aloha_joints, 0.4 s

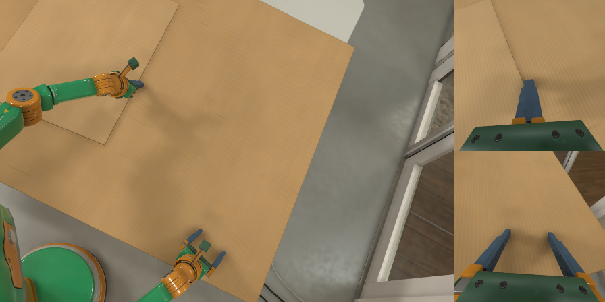R joints 47 11 -38 51 -138 46 -13, 568 -70 878, 59 34 -73, 50 -87 0, 80. L joints 50 50 -55 45 -133 42 37, 500 474 878, 51 36 -78, 56 -83 -2, 0. Torso joints 846. Camera 360 -176 2048, 27 29 -92, 94 -31 18
[0.878, 0.875, -0.954, 0.793, -2.320, 0.731, 0.639, 0.00, 0.823, 0.187, -0.666, 0.890, -2.403, 0.798, -0.224, 1.00, 0.846]

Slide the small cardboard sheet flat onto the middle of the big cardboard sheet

[0.898, 0.979, -0.943, 1.019, -2.341, 0.878, 0.725, 0.50, 0.813, 0.261, -0.664, 1.121, -2.446, 0.952, -0.098, 1.00, 0.846]
